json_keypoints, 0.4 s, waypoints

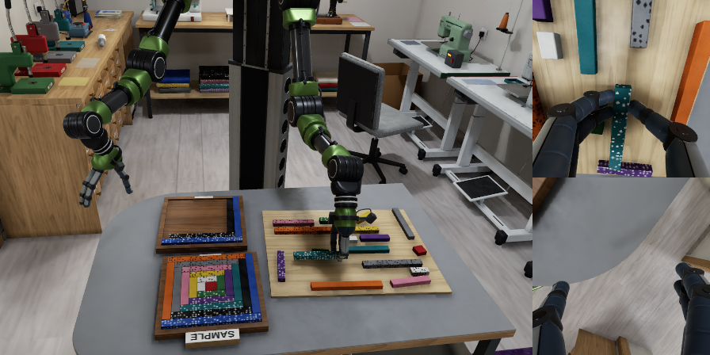R 685 -98 97, 20 2 -98, 96 -22 19, 126, tips 0 -75 146, 12 74 147, -12 74 147. L 530 584 49, -1 0 -100, 88 48 0, 15, tips 0 17 145, 12 -16 147, -12 -16 147. Base. Camera 1437 773 828, -77 -36 -52, -45 89 4
{"right": {"points": [660.4, -100.8, 214.3, 615.0, -82.0, 82.7, 754.7, -114.3, 111.0], "thumb": [0.0, -74.9, 145.6], "index": [11.5, 73.6, 146.7], "middle": [-11.5, 73.6, 146.7]}, "left": {"points": [531.0, 583.9, 168.7, 545.7, 592.6, 48.6, 514.9, 575.9, 48.7], "thumb": [0.0, 16.5, 145.3], "index": [11.5, -15.7, 146.6], "middle": [-11.5, -15.6, 147.0]}, "base": [0.0, 0.0, 0.000]}

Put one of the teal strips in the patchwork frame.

{"right": {"points": [660.3, -101.1, 214.4, 615.0, -82.1, 82.7, 754.6, -114.4, 111.1]}, "left": {"points": [561.3, 497.0, 197.4, 562.1, 497.1, 77.0, 542.0, 499.0, 78.5], "thumb": [0.0, 8.5, 142.4], "index": [11.5, -9.3, 144.4], "middle": [-11.5, -7.7, 144.4]}, "base": [0.1, 0.0, -0.001]}
